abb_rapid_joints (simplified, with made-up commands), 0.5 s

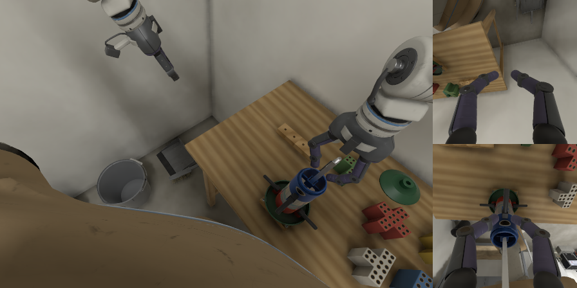R joints 127 6 -127 112 -44 29 -48, 318 -113 200, -11 3 -99, -47 -88 3, 21, tips 0 -19 146, 0 19 147. L joints 121 55 -116 114 -63 9 20, 424 301 232, 26 -22 -94, 64 77 0, 21, tips 0 19 146, 0 -19 146. Torso joints 559. Base. Head 23 60. Camera 80 28 592, 46 20 -87, 39 -92 0
T_ROB_R: MoveAbsJ [127.2,6.5,-127.5,111.9,-43.8,28.5,-48.4], v10, fine, tool0;
T_ROB_R: g_MoveTo 21.1;
T_ROB_R: Set_thumb [0.0,-19.1,146.1];
T_ROB_R: Set_index [0.0,18.6,146.8];
T_ROB_L: MoveAbsJ [120.7,54.8,-115.9,113.6,-63.3,8.6,19.9], v10, fine, tool0;
T_ROB_L: g_MoveTo 21.3;
T_ROB_L: Set_thumb [0.0,19.1,146.0];
T_ROB_L: Set_index [0.0,-18.8,146.4];
Set_torso [559.3];
Set_base [0.0,0.0,0.0];
Set_head [23.3,60.0];

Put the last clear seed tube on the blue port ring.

T_ROB_R: MoveAbsJ [126.5,13.8,-128.9,97.6,-49.8,39.7,-50.3], v150, fine, tool0;
T_ROB_R: g_MoveTo 73.1;
T_ROB_R: Set_thumb [0.0,-45.2,146.2];
T_ROB_R: Set_index [0.0,44.6,146.9];
T_ROB_L: MoveAbsJ [120.7,54.7,-115.8,113.4,-63.3,8.7,19.9], v10, fine, tool0;
T_ROB_L: Set_thumb [0.0,18.7,146.1];
T_ROB_L: Set_index [0.0,-19.5,146.4];
